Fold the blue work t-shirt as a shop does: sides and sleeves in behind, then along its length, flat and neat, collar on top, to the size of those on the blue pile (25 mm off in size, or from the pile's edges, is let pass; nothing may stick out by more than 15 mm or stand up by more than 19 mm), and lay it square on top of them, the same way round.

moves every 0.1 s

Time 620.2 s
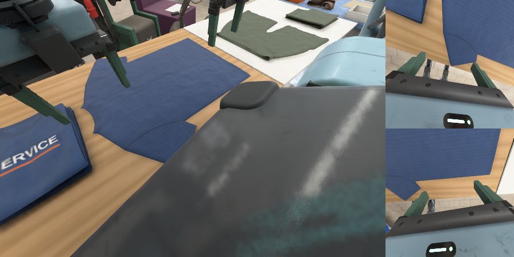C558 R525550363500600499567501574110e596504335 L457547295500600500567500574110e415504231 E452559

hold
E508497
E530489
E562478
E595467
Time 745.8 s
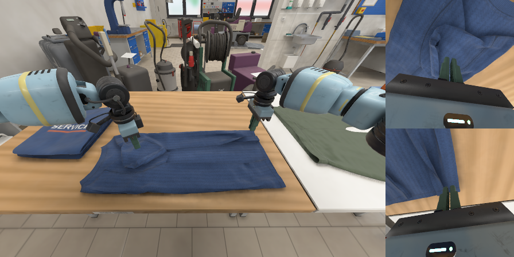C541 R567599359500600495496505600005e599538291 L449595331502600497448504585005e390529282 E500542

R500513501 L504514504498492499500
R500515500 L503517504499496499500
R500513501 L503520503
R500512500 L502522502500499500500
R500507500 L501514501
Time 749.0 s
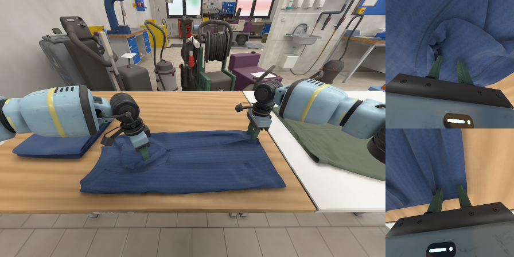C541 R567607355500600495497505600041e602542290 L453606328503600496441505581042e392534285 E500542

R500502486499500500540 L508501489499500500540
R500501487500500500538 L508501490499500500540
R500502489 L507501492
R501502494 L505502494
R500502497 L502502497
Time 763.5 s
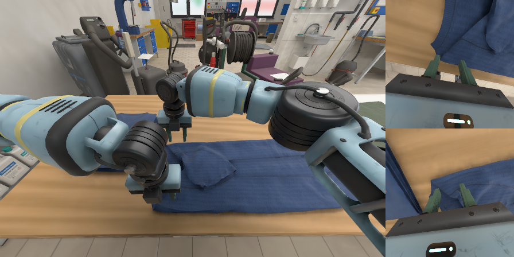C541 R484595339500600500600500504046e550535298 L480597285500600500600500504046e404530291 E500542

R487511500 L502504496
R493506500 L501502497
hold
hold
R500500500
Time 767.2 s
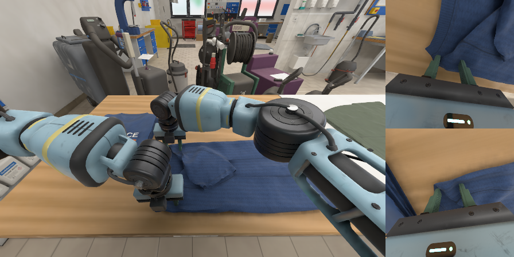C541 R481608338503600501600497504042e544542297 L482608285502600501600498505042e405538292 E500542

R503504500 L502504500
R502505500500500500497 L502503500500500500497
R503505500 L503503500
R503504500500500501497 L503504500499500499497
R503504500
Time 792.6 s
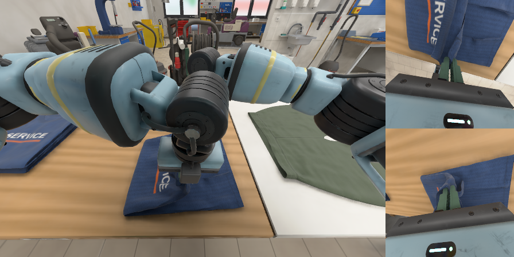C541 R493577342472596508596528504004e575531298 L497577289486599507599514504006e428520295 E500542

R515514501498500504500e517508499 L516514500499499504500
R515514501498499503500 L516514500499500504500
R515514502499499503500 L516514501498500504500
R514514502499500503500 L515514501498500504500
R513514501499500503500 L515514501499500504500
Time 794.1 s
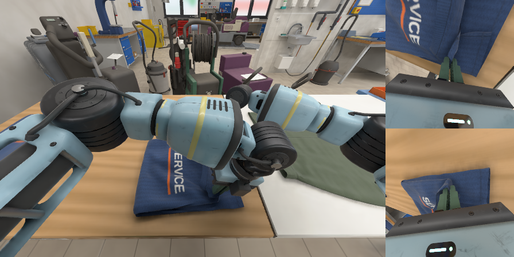C541 R513599343457590500590543504004e596548293 L518599291467594500594533503006e461532295 E500542

R505508501500500501500 L505509500
L502504500500500501500
L500500500
hold
hold
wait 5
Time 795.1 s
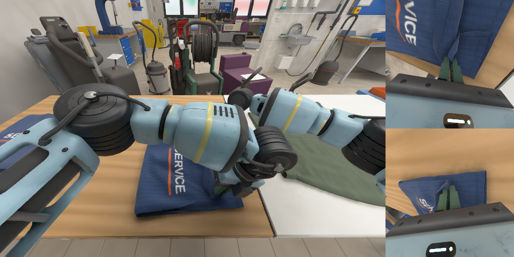C541 R515601343456590500590544504004e597549292 L520601291466594500594534504006e463534295 E500542

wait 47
R500502500 L500502499
R501504500 L501503499
R501504500 L501504499
R500503501 L500503499
R500502501 L500502499
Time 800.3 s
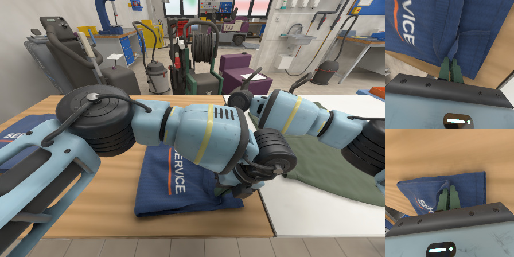C541 R515603344456590500590544504004e597550292 L520602291466594500594534504006e463535295 E500542

hold
hold
R500500500
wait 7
R500500500500500500518 L500501500500500500516
hold
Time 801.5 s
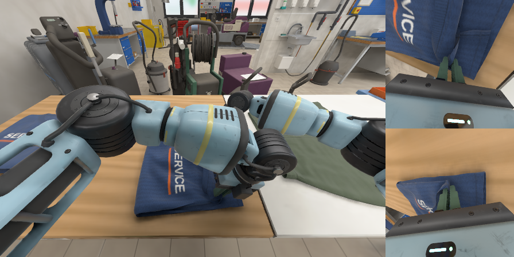C541 R515603343456590500590544504007e597550292 L520603291466594500594534504017e463535295 E500542

hold
hold
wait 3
R503496500500501499500 L501497500500500498500
R506489500500501498500 L503492500500500497500
R508483500500500497500 L504488500500500496500
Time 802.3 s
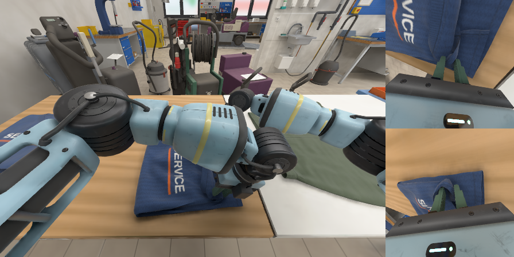C541 R516601344457590500590543503022e598548292 L521601290468595500595532504022e462534295 E500542

R508481500500500496500 L504487500500500495500
R506482500500500495500 L503486500500500495500
R503484500500500493500 L502486500500500495500
R498485500500500492500 L499487500500500494500
R493485501499500491500 L495486500500500493500
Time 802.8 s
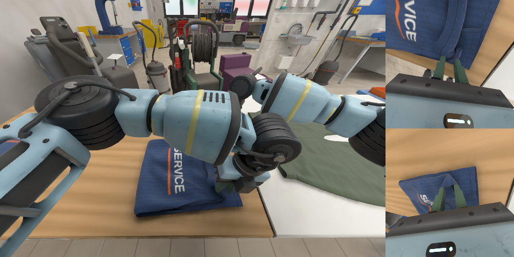C541 R518591344467594500594533503022e595541293 L522594290477597500597523504022e457531296 E500542

R489487501499500490500 L491486499500500493500
R485489501500500490500 L487487499500500494500
R484493501500500490500e469484508 L484489499500500494500
R484495501500500490500 L483492498500499493500e470494502
R483498501500500491500 L483496498499500494500
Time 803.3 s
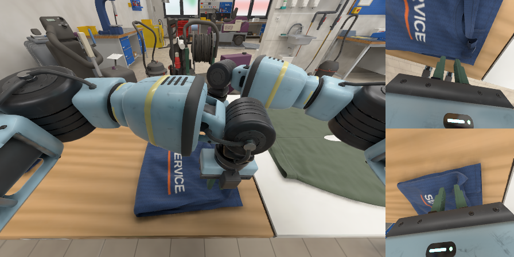C541 R511586344485599500599515503022e581533297 L515588289490599500599510504022e443528297 E500542

R482500500500500492500 L484498499499500495500
R483502500500500493500 L485500499500500495500
R483502500500500494500 L485501499500500496500
R484502500500500495500 L486501499500500497500
R486503500500500496500 L488500500500500497500
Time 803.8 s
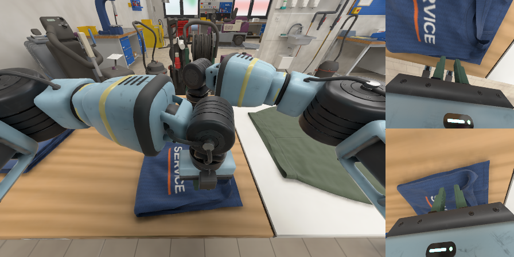C541 R502587344498600499600502503022e565532299 L506587289498600500600502504022e430529297 E500542

R491502500 L492500500500500498500
R497501500501500499500
hold
hold
R501502498500499500491 L502501501500500499491
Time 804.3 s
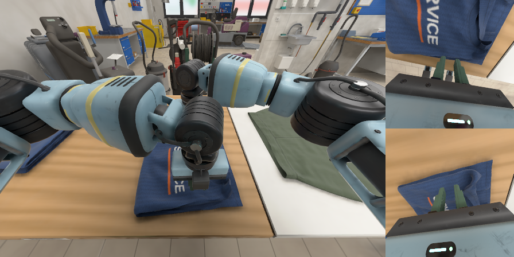C541 R499587344500600500600500503022e562532299 L504587289500600500600500504022e427529297 E500542

R502504496499499499500 L503504503500499499500
R503507495499499498500 L505506505500499499500
R503508494 L506507505500499498500
R504509494500499498500 L506509505500499498500
R504510494500498498500 L505511505500499498500
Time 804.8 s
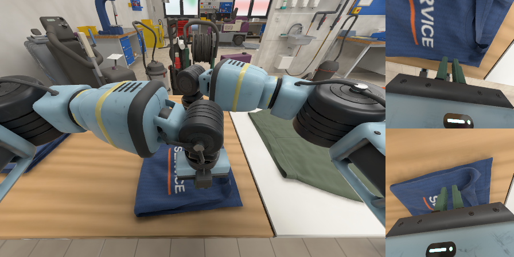C541 R501591341503600500600497505013e564533299 L507591291503600500600497505013e428532298 E500542

R503513495500498498500 L505513504500499498500
R504514496500499498500 L505514503500498498500
R504515497 L504514502
R503515498e503503500 L502515502
R502515499500499500500 L502516502500500499500
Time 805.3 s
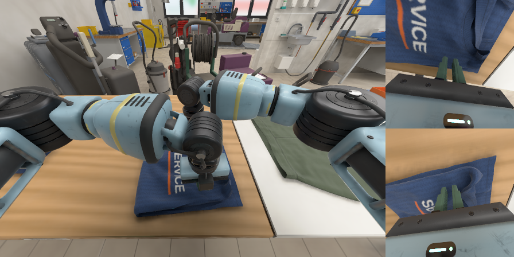C541 R503598339506600500600494507013e566536299 L509598293505600500600495508013e429537298 E500542

R502515499 L502515501
R502515499 L501514500
R502512500 L500512500
R501507500 L500507500
hold
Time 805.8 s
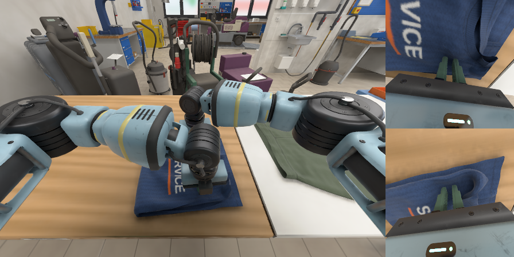C541 R504605339506600500600494508013e566539299 L510605293506600500600494508013e429541298 E500542

hold
R500500500
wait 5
R500501500 L500501500
hold
R500502500 L500502500
L500502500
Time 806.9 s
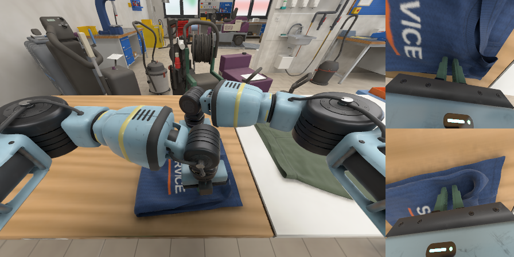C541 R504605339506600500600494508013e566540299 L510605293507600500600494507013e429541299 E500542

L500502500
R500501500 L500502500
R500502500 L500503500
hold
L500502500
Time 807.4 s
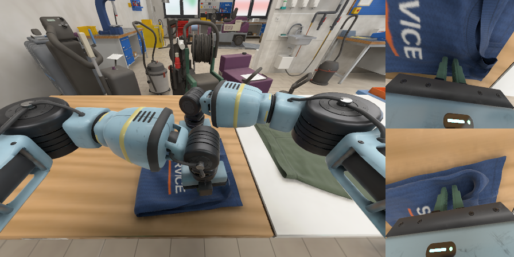C541 R504605339506600500600494508013e566540299 L510606293507600500600494507013e429542299 E500542

hold
R501502500
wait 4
R500501500500500500540 L501502500500500500540
R506501500500500499540 L506501501500500500540
R514501501500500499540 L514501501500500500540
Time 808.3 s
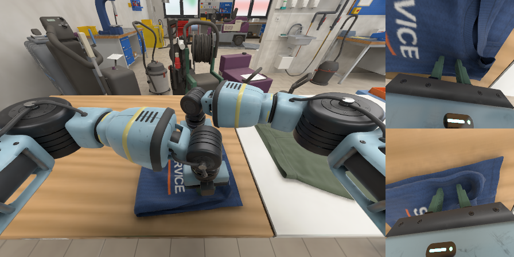C541 R505605339506600500600494508039e567540299 L512606293507600500600493507035e431542299 E500542

R517501501499500500540 L516501501500500500540
R515501501499500500540 L515501501500500500540
R513501501500500500540 L513501501500500500540
R512501501500500500535 L512501501500500500539
R512501501 L512501501
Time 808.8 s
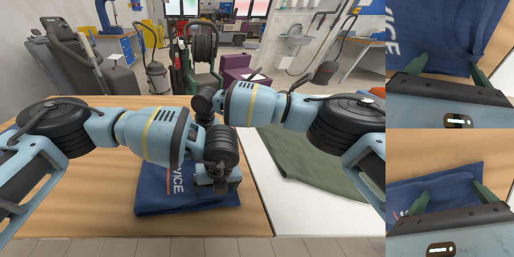C541 R513605340505600499600495508110e574540299 L519606294506600500600494507107e438542299 E500542

R512501501 L511501501
R508501501 L508501501
R505501501
R502502500
L501502500
hold
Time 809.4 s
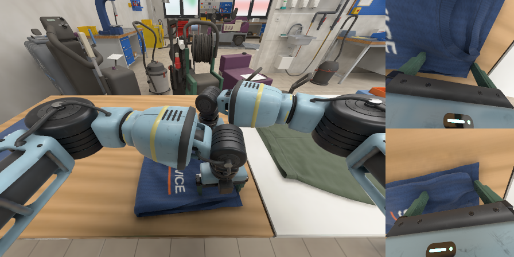C541 R516605340505600499600495508110e577540298 L522606294505600500600495507110e442542299 E500542

hold
hold
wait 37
R501496501 L500491501
R501490501 L500481501
R501485500501500499500 L499475501
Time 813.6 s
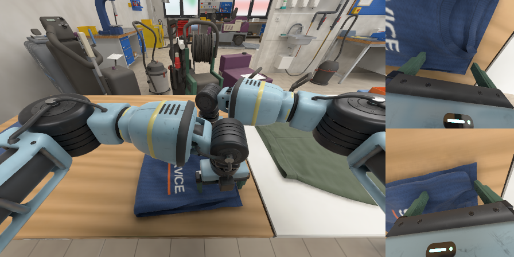C541 R516602340506600499600495508110e577539298 L522601294506600500600494507110e441540299 E500542

R500483500501500499500 L497475501
R500482500 L491477502
R499482500 L484479503500501501500
R499479499500501501500 L475481502499501502500
R500478497500501502500 L467482501
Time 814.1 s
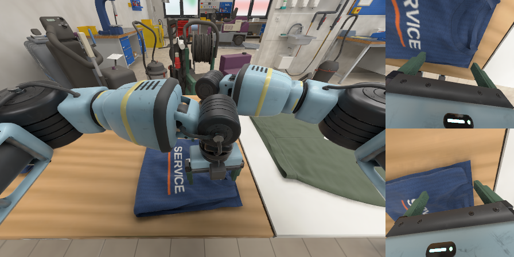C541 R516592340505600500600495507110e578534298 L513589295505600500600495506110e435534298 E500542

R500478496500501502500 L460484502500500502500
R500479495500501502500e507488497 L456486503500501503500
R500482494500501503500e507489496 L456489504500501503500
R500486493 L458492506
R500490490500500501500 L460494508
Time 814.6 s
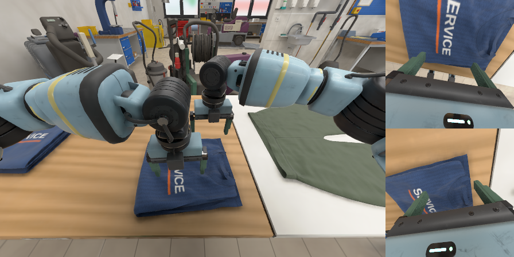C541 R516583336501600500600499506110e581529296 L490582297502600500600498505110e414531294 E500542

R498492486e504498499 L461494511500500501500e465497487
R497495482e507495497 L462495514
R496496480 L462496516
R495496478 L463496517
R494497476 L465498518
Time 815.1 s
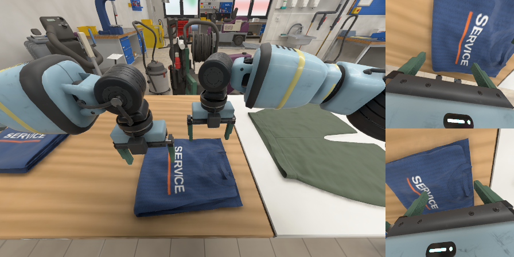C541 R514579326501600501600499506110e584526295 L470580305501600500600499505110e396531286 E500542

R494498476 L468498518
R494498476 L471499517
R494499478 L474500516
R495499482 L478500514
R497500490 L487500508e495498495
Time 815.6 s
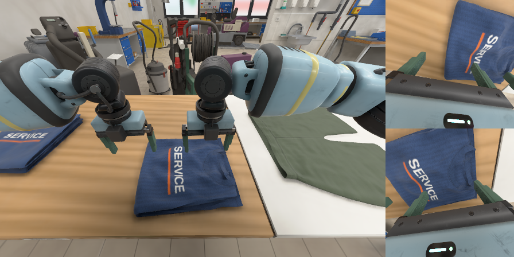C541 R511579314501600501600499506110e586525294 L456579314501600500600499505110e386533280 E500542

Re501497499
hold
hold
R500500492499500500491 L504501506500500501491
R501500485 L508501513
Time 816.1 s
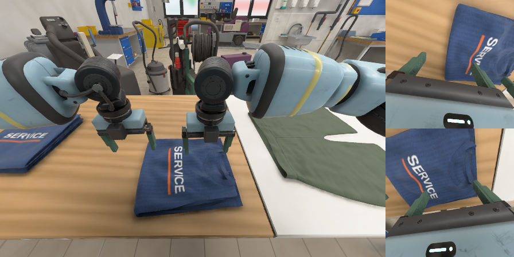C541 R511579312501600500600499506101e586524294 L457579316500600500600500505101e387532280 E500542

R502501481500500501491 L512501517
R501501480500500501491 L513502519500500500491
R500502478500500500491 L515503519
R500502478499500500491 L517504519500499500491
R500503479499500500491e502498499 L520505517
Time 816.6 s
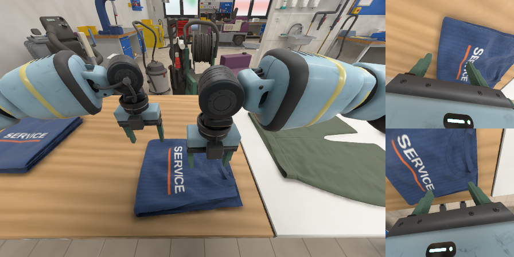C541 R511579301500600500600500506079e588524293 L465581326500600500600500506083e396533287 E500542

R500504480499500500491e501497499 L522505514500500501491
R499504482500500500491 L525506509
R498506485500500501491 L529507505500500500491
R497509487500500501491 L533508504
R498513489499500500495 L536510504501500500495
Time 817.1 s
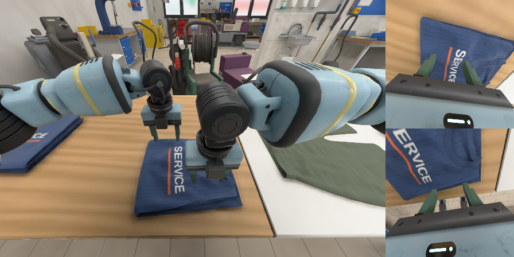C541 R510583292500600500600500506060e588524293 L480585330499600499600501506060e411534294 E500542

R498520492 L535512503
R497525494 L532513502
R497525497 L525514502
R499523499 L518516501
R500522499e499508502 L510518501
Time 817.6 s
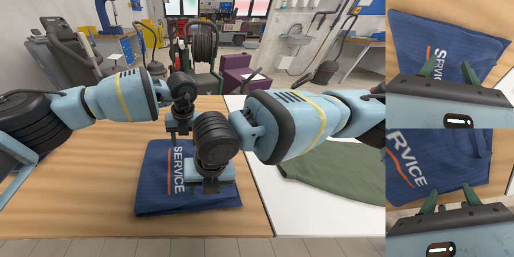C541 R509596290500600499600500506060e586531295 L494592331499600500600501506060e424538298 E500542

R500520500 L505520500e504506501
R500518500 L502522500
R500516500 L502522500
R500516499 L501523500
R500512500 L501519500
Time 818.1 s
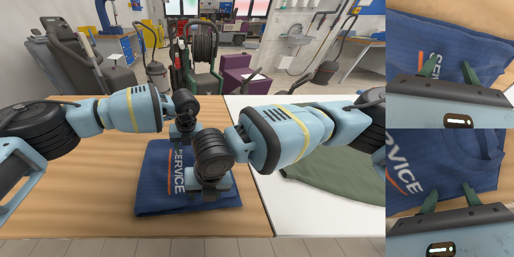C541 R509605290500600499600500506060e586535296 L495604331499600500600501506060e426543298 E500542

R500508500 L500511500
hold
hold
hold
L500504500499500499500
hold
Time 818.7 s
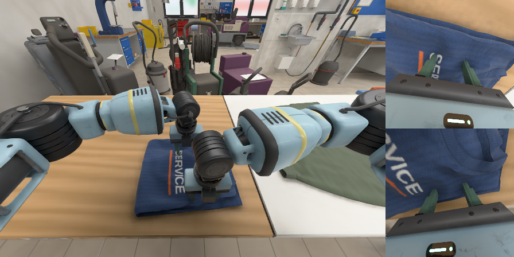C541 R509606290500600499600500506060e585536296 L495605331499600500600501506060e426544298 E500542

hold
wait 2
R500492501 L500496500
R499482501 L499488500
R498476500501501500500 L499481500
R496474500 L498477500500500499500
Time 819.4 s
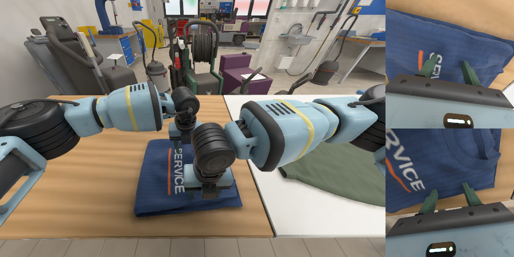C541 R509600290500600500600500505060e586533296 L495601331499600500600501506060e426542298 E500542

R492476500 L495477501
R486479500 L491480502
R476481499 L483481504
R467483499 L475482505
R460485499e460489503 L468484506
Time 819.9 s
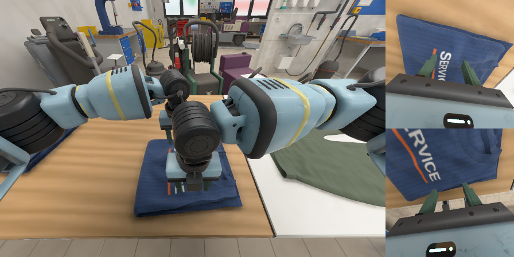C541 R499588289500600500600500505060e576527297 L488590333500600500600500506060e419537297 E500542

R458489498 L466487507
R460493498 L467493507
R464497499 L471497506
R468502499 L474502505
R471504498 L476504505
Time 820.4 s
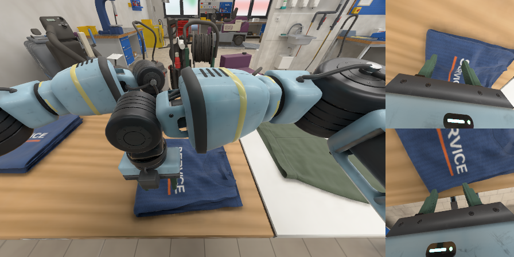C541 R478585288500600500600500505060e555525297 L471586336500600500600500506060e407536293 E500542

R475505498 L479506505
R479506499 L483506504e489500495
R488504500 L490504502
hold
hold
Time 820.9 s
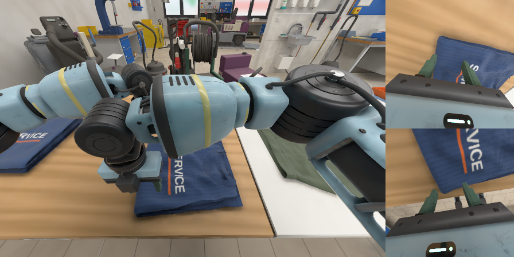C541 R469587288500600500600500505060e547527296 L464588338500600500600500506060e403536291 E500542

hold
R506502498 L507500496
R513503496e512498502 L515501491
R517505495e515497502 L520503487
R518507495500499500500 L522504486
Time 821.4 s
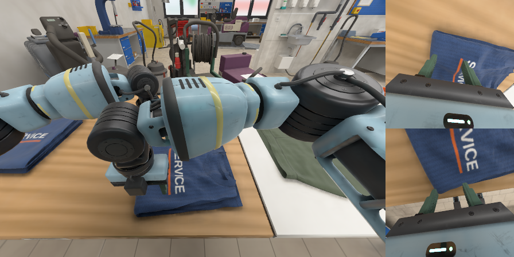C541 R474589287500600500600500505060e551527297 L469589334500600500600500506060e405536292 E500542

R518510495 L521507486
R517512495 L521508487
R515514495 L520511488
R512515496 L518513489
R509517497 L515515490
